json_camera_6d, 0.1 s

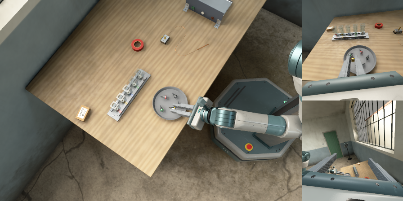R 266 -678 885, -69 72 -11, -64 -53 56, 128. L 105 35 1203, -67 -12 73, 43 -87 25, 17. Camera 2035, -5 -30 -95
{"right": {"position": [0.266, -0.678, 0.885], "rotation": [-0.344, -0.460, -0.818, -0.638, -0.525, 0.564], "gripper": 0.128}, "left": {"position": [0.105, 0.035, 1.203], "rotation": [-0.608, -0.483, -0.630, 0.429, -0.868, 0.251], "gripper": 0.017}}

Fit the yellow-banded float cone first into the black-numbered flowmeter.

{"right": {"position": [0.266, -0.678, 0.885], "rotation": [-0.344, -0.459, -0.819, -0.637, -0.526, 0.563], "gripper": 0.128}, "left": {"position": [0.104, 0.034, 1.199], "rotation": [-0.607, -0.482, -0.631, 0.429, -0.868, 0.250], "gripper": 0.000}}
